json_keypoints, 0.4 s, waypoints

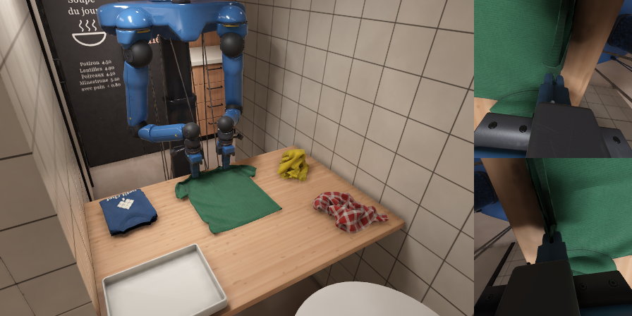R 275 -82 42, 0 0 -100, 100 0 0, 3. L 274 81 41, 0 0 -100, -100 0 0, 4. Base. Camera 1377 -459 829, -75 41 -52, 47 88 1
{"right": {"points": [275.6, -81.7, 161.5, 263.6, -81.6, 41.6, 287.0, -81.6, 41.5]}, "left": {"points": [274.1, 81.3, 160.9, 261.9, 80.7, 40.9, 286.3, 80.8, 40.9]}, "base": [0.0, 0.0, 0.000]}

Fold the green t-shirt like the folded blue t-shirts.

{"right": {"points": [252.4, -82.0, 155.8, 240.1, -82.1, 35.8, 263.7, -82.1, 35.7]}, "left": {"points": [252.5, 81.4, 155.8, 240.3, 80.9, 35.9, 264.4, 80.9, 35.8]}}
